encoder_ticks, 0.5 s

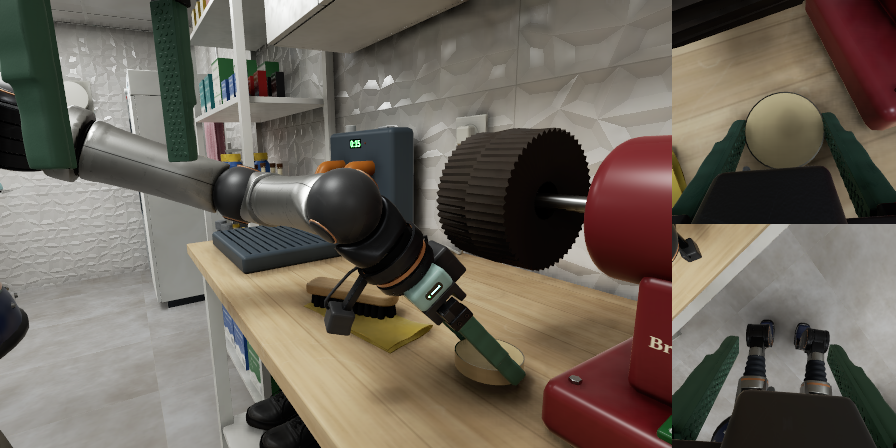R joints 120 2 -93 73 -60 97 -108, 409 41 1108, 0 0 -100, 0 -100 0, 80. L joints 64 34 -68 84 27 -84 77, 626 266 882, 58 34 -74, 50 -86 0, 67. Torso joints 318. Camera 582 -139 1100, -28 94 -19, 96 28 -4
3417,2070,989,2878,1362,3150,819,80,2774,2430,1273,3009,2353,1093,2921,67,318

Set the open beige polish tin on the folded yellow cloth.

3417,2071,989,2879,1361,3150,820,80,2770,2501,1304,3175,2372,889,3056,62,318
